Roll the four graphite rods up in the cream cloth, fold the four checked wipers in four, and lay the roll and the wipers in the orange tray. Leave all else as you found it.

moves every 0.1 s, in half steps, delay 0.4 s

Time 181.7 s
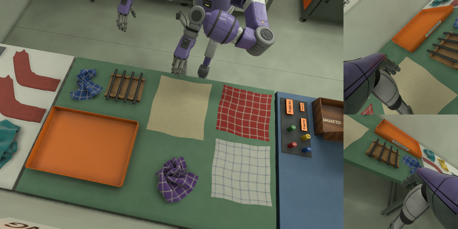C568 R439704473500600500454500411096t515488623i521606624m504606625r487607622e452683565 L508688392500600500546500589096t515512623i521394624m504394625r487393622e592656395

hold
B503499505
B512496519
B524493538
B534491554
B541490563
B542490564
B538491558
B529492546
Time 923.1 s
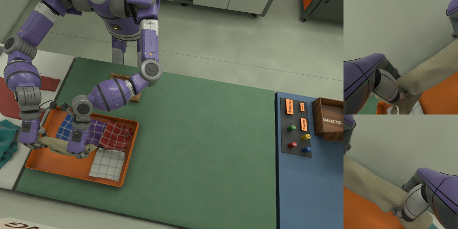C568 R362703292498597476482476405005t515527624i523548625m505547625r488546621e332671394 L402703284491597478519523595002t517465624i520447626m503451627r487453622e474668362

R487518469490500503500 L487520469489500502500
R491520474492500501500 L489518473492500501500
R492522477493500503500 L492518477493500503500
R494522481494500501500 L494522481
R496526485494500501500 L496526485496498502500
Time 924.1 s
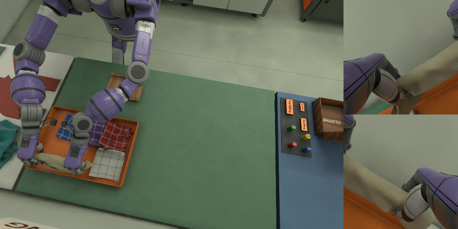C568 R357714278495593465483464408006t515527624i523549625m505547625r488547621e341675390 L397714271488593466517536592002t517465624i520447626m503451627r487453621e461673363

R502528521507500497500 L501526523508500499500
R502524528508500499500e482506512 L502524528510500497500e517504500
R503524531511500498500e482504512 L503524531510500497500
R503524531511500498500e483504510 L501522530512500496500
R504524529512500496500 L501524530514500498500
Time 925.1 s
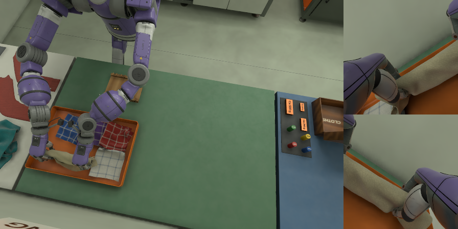C568 R357729289498597478482478404006t515527624i523549625m505547625r488546621e338680394 L398729281491597479519523596002t517465624i520447626m503451627r487453621e463678365

R501512516511500498500 L499512516512500496500
R501508513508500499500 L500508510508500499500
R500504507506500499500 L500506507506500499500
R499502504
L500500503
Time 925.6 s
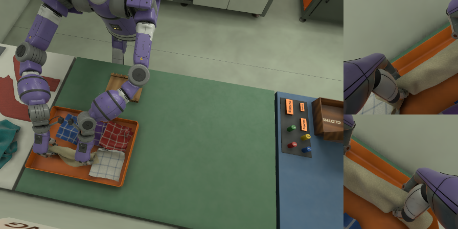C568 R358733294500599487481488403006t515527624i523549625m505547625r488546621e337681395 L398733286494599489519512597002t517465624i520447626m503451627r487453621e462679365

R500500500501500498500
hold
hold
L500500497
R500500497t501513497i497495498m499500499r500505501 L498500496501500498500t499489496i500505498m501501498r500496501
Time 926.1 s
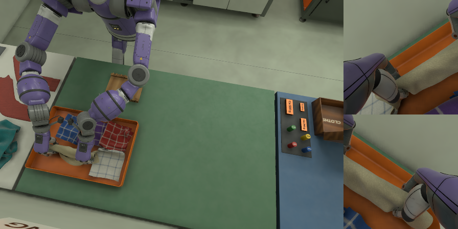C568 R358734295501600490481491402006t515527624i523549625m505547625r488546621e337681395 L398734287494599491519510598002t517465624i520447626m503451627r487453621e462679365

Rt500499499i498513502m499512500r499518503 L498500496t498506500i501488501m501489499r499483502
R499500494t500486500i499530501m500528501r499534502 L498502496t498522500i501474500m500474500r499465502
R499500494t500481500i500530500m501530500r499535500 L501500496t499526500i500470499m501465500r499468499
R499500494t500482500i499518499m501523499r501522498 L501500496t500521500i500480499m501476499r501480498
Rt500492500i499511499m500513499r501508498 L501500496t500509499m501490498
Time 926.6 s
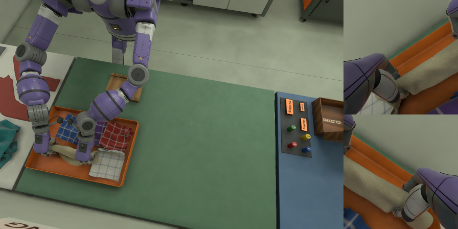C568 R358734294502600490481491402013t515528624i521555626m503555626r487557623e337680394 L398734287494600492519509598010t516467624i521441626m503444626r487442623e461678365

R499500494t500498500i500505499m500505499r501501499 L498500496t500502500
R499500494 L498500496
R499500494i500501500 L499500494
L499500494
R498500496 L498500496
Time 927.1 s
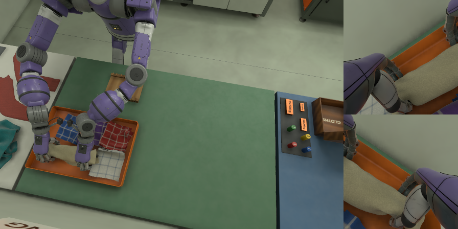C568 R357734293501600490481491402060t515508624i521583626m504584625r487585622e339680394 L398734286495600492519509598061t515491624i521416626m504416625r487416622e459678365

R499500494 L498500496
R499500494 L499500494
R501500496t501501501 L499500494
R500500497 L499500494
R501500496t501502501
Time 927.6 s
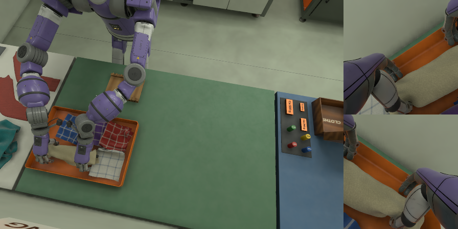C568 R357734292501600490481491402061t514508624i521584626m504584625r488585622e340680393 L397734285495600492519509598061t515491624i521416626m504416625r487415622e458678366

R499502494t501502500 L498500496
hold
R498500499
Lt500499500
hold
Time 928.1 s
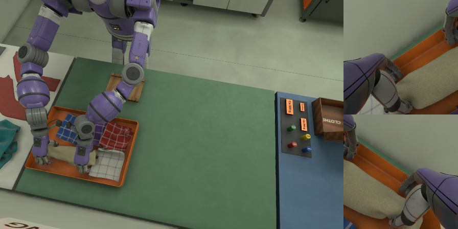C568 R357734291502600490481491402060t515509625i521584626m504584625r488585622e341679392 L397734283495600492519509598061t515491624i521416626m504416625r487415622e456677366

hold
Rt500501499
hold
hold
hold
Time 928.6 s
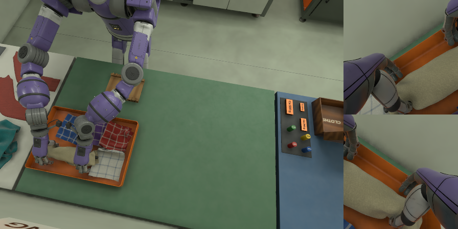C568 R357734291502600490481491402060t515509625i521584626m504584625r488585622e341679392 L397734283495600492519509598060t515491624i521416626m504416625r487415622e455677366

R500498503 L500498503
R501496506 L501496506
R501492508 L503492507
R503490507t500500501 L501488508
R503484507 L503484507
R501478508 L503480507
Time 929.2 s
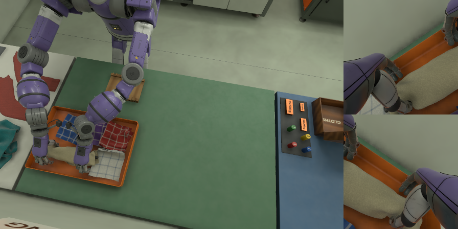C568 R357733291501599490481491402059t515510624i521584626m504584625r488585622e340679392 L397734284495600492519509598060t515491624i521416626m504416625r487415622e457677366

R501472508 L501472508
R501464508 L500464510
R502456514 L502456514
R503448519 L503448519e529480491
R504446522e471476509 L504444522e531478490
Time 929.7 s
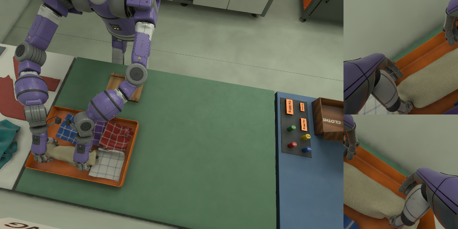C568 R357728294501599490481490402059t515510625i521584626m504584625r488585622e337679394 L398728286495599492519509598060t515491624i521416626m504416625r487415622e461676365

R503444524 L504444525e529478493
R504454522 L506454523
R505464518 L505464518
R504482512 L502482511
hold
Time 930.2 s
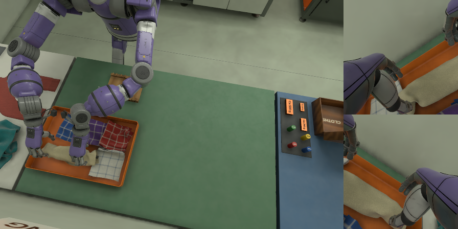C568 R358714299501599490481490402059t515510625i521584626m504584625r488585621e331674396 L399714291494599491519510598060t515491624i521416626m504416625r487415622e468672363

hold
hold
hold
R499498502 L504500498497504500500
R500496503 L508500496494506501500
R501494506500500503500 L515502493493510500500
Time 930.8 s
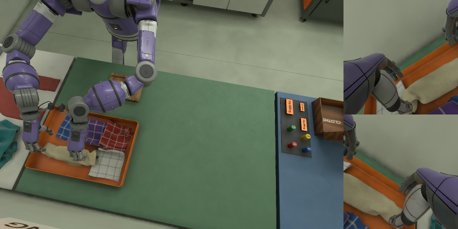C568 R359711301501600490481491402059t515510625i521584626m504584625r488585621e329672397 L399711293495600492519509598060t515491624i521416626m504416625r487415622e470670362

R501492508 L520502489493514500500
R499488512 L525504486489520502500
R500486514502500501500 L525504486486522502500
R502484518 L526506484486524502500
R503486519502500501500 L522506486485524504500
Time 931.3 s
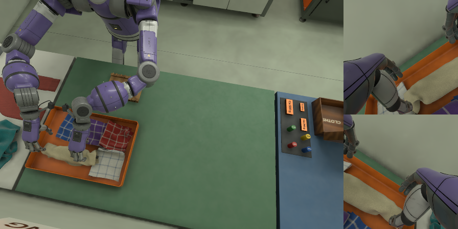C568 R359710302500600490481491402059t515510625i521584626m504584625r488585621e328672397 L402711291493599487527514595060t515491624i521416626m504416625r487415622e475671363

R501486520502500501500 L522506486487522505500
R500484522503500502500 L521508488487522505500
R501484523 L515510489488524506500
R500484524 L511512491487524508500
R500484524503500500500 L509510491489524509500
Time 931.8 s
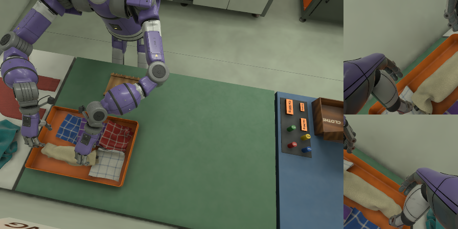C568 R359706307499600491481491402059t515510625i521584626m504584625r488585621e325671399 L408712287487596477544526586060t515491624i521416626m504416625r487415622e485674365

R502484526 L505512493489526509500e518494503
R501484527503500500500 L505514493488528511500
R500484532503500500500 L503516492489530512500e506500502
R500484532503500500500 L504518491489526512500e494522505
R500486532503500500500 L503520492489524512500
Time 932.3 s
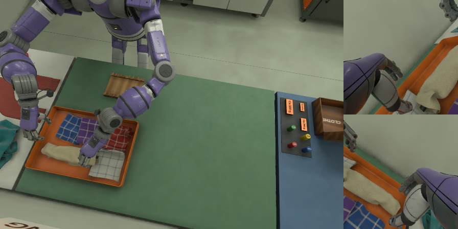C568 R359701314499600493482493402059t515510625i521584626m504584625r488585621e322669402 L410715285474592470561540569060t515491624i521416626m504416625r487415622e491675367

R500484534503500500500 L502520494490520510500
R498482538506500499500 L500526497494516508500
R498482538506500499500 L498528499497510505500
R498484535506500499500 L497532500
R499488526506500499500e489486509 L497526500
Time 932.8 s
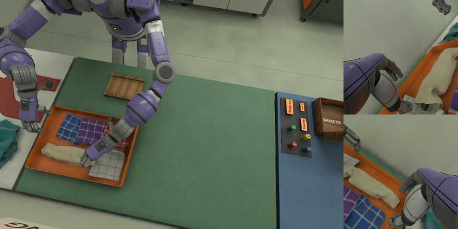C568 R359697323499600495481495402059t515510625i521584626m504584625r488585621e318668406 L410720283458586470569551551060t515491624i521416626m504416625r487415622e489681369

R498490520506500499500 L496522502
R499492512 L497512500
hold
hold
hold
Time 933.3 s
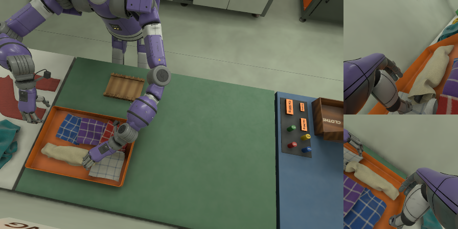C568 R359694330500600499481499402059t515510625i521584626m504584625r488585621e314665409 L409726283456585470570553548060t515491624i521416626m504416625r487415622e484687370

L498502499
L496506499
L491508499
L490508500
L490506500
L490506500
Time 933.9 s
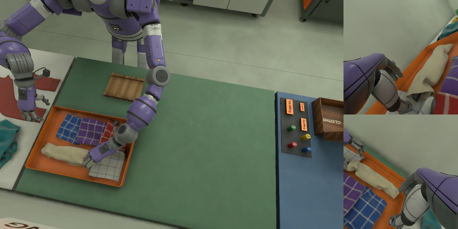C568 R359693330500600500481500402059t515510625i521584626m504584625r488585621e314665409 L409727283456585470570553548060t515491624i521416626m504416625r487415622e483688370

L487502501
L487500501
L489500502
L489500502
L489500502
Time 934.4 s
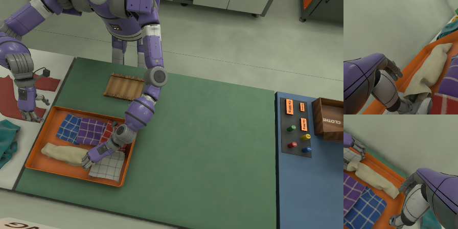C568 R359693330500600500481500402059t515510625i521584626m504584625r488585621e314665409 L406729283456585470570553548060t515491624i521416626m504416625r487415622e480688370

L489500502
L488500504
L488500504
L489500502
L490500500
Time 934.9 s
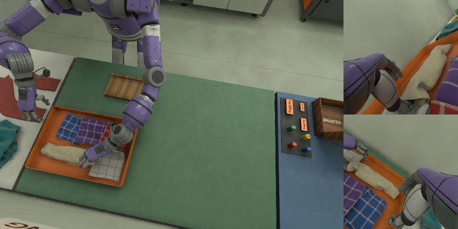C568 R359693330500600500481500402059t515510625i521584626m504584625r488585621e314665409 L404729283456585470570553548060t515491624i521416626m504416625r487415622e478688370

L492500501
hold
hold
hold
L503500500
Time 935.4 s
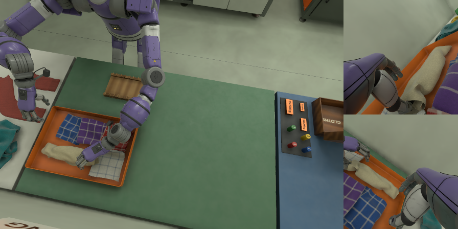C568 R359693330500600500481500402059t515510625i521584626m504584625r488585621e314665409 L401729284456585470570553548060t515491624i521416626m504416625r487415622e477688370

L506500499
L511498498
L514498498
L517498500
L519498501e517494500
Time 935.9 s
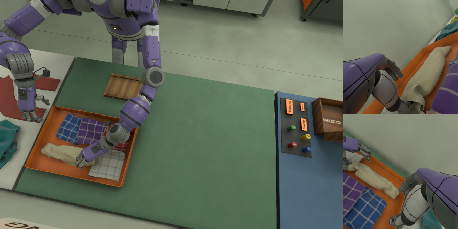C568 R359693330500600500481500402059t515510625i521584626m504584625r488585621e314665409 L401729284456585470570553548060t515491624i521416626m504416625r487415622e477688370

L520494499
L520488499
L519482501
L519478504501500498500
L519468508505492493500
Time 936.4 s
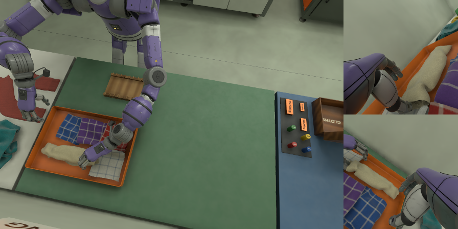C568 R359693330500600499481499402059t515510625i521584626m504584625r488585621e314665409 L405728283456585470570553548060t515491624i521416626m504416625r487415622e481687370

L521462512507484490500
L520462517508480489500
L518468520511482491500e540442491
L516466519511482491500
L517466524514478488500
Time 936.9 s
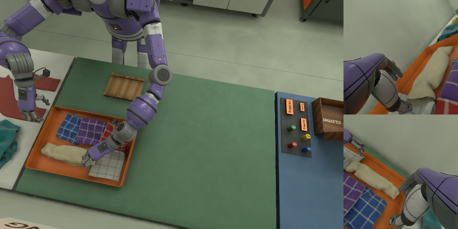C568 R359693330500600500481500402059t515510625i521584626m504584625r488585621e314665409 L410722284460587470570550552060t515491624i521416626m504416625r487415622e491680369

L522458528514476488500
L526456536515474489500
L526458543515474489500
L526460550515476489500
L524464556514478490500
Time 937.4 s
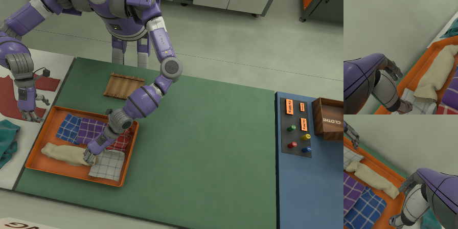C568 R359693330500600500481500402059t515510625i521584626m504584625r488585621e314665409 L416712291476593473562536569060t515491624i521416626m504416625r487415622e500670368

L527464563516478491500
L528464568517478490500e523470506
L525470566516480491500e521468505
L520478558515484493500e512480504
L514484546512488496500e508486503
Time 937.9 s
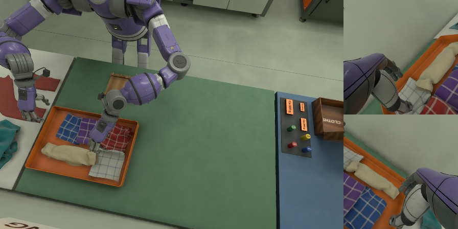C568 R359693330500600500481500402059t515510625i521584626m504584625r488585621e314665409 L423703303488597480549523584060t515491624i521416626m504416625r487415622e507665371

L509486536510490497500
L505496521
L503498507
hold
hold
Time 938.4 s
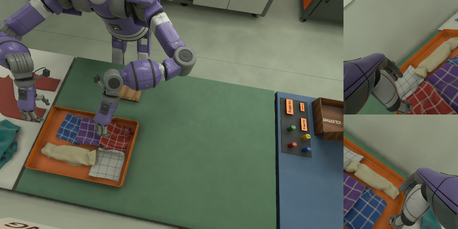C568 R359693330500600500481500402059t515510625i521584626m504584625r488585621e314665409 L429696318496599490536511592060t515491624i521416626m504416625r487415622e511660372

hold
B493500500
B481501500
R501498506500500500500 B466501500
B453501500
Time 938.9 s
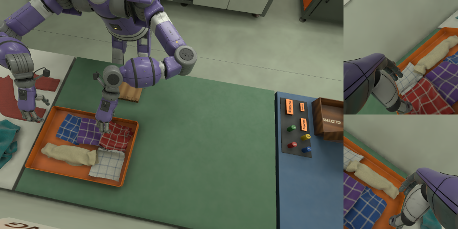C568 R359693330500600500481500402059t515510625i521584626m504584625r488585621e314665409 L429696319497600491535509593060t515491624i521416626m504416625r487415622e511659372

L500496507500500500500 B443502500
L499498504 B439502500
B437502500
B443502501
B450502501
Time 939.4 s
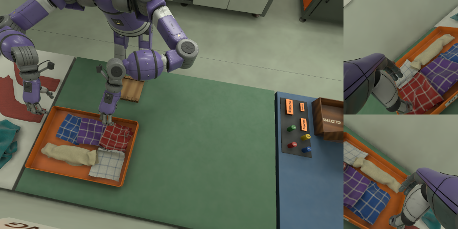C568 R363693348500600500482500402059t515510625i521584626m504584625r488585621e318665427 L433696337497600492535509593060t515491624i521416626m504416625r487415622e515659390

B460501500
B474500500
hold
hold
hold
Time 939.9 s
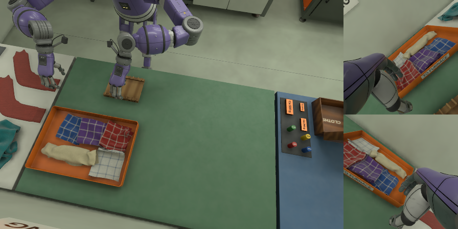C568 R369693375500600500482500402059t515510625i521584626m504584625r488585621e324665455 L440696364497600492535509593060t515491624i521416626m504416625r487415622e521659418

hold
hold
hold
hold
hold
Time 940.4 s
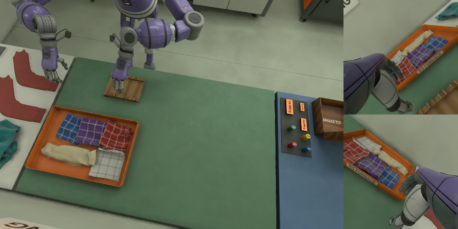C568 R370694378500600500482500402059t515510625i521584626m504584625r488585621e325665457 L440696367497600492535508593060t515491624i521416626m504416625r487415622e521659420

hold
hold
hold
hold
hold
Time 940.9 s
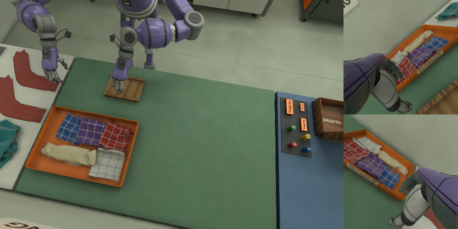C568 R370693378500600500482500402059t515510625i521584626m504584625r488585621e325665457 L440696368497600492535509593060t515491624i521416626m504416625r487415622e521659420

hold
hold
hold
hold
hold
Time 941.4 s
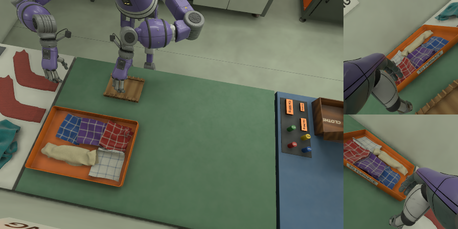C568 R370693378500600500482500402059t515510625i521584626m504584625r488585621e325665457 L440696368497600492535509593060t515491624i521416626m504416625r487415622e521659420

hold
hold
hold
hold
hold
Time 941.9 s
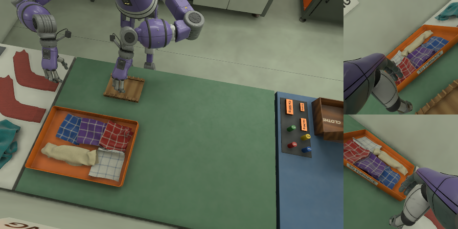C568 R370693378500600500482500402059t515510625i521584626m504584625r488585621e325665457 L440696368497600492535509593060t515491624i521416626m504416625r487415622e521659420

done
